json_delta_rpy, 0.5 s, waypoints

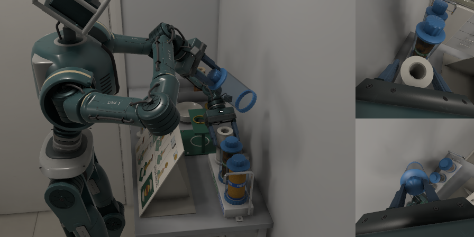R 463 -110 468, 73 11 -67, -44 -68 -58, 43. L 542 9 142, 17 -74 -65, -97 -22 0, 77. Base. Camera 267 -1341 1070, 6 85 -52, 100 -8 -1

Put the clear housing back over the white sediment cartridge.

{"right": {"position": {"x": 17.5, "y": 17.5, "z": -7.0}, "rotation": {"roll": -1.8, "pitch": 6.8, "yaw": 1.0}, "grip": 0.29}, "left": {"position": {"x": -1.8, "y": 8.9, "z": 26.0}, "rotation": {"roll": 0.0, "pitch": 0.1, "yaw": 0.0}}}
